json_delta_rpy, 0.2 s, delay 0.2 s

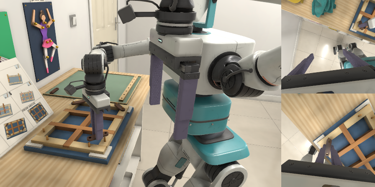R 421 23 78, 0 0 -100, 29 -96 0, 21. L 300 322 313, 0 0 -100, 0 -100 0, 128. Base. Camera 467 687 537, -26 -87 -41, -96 28 3

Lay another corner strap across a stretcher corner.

{"right": {"position": {"x": 4.0, "y": 2.5, "z": -5.3}, "rotation": {"roll": 0.0, "pitch": 0.0, "yaw": 0.5}, "grip": 0.00}}
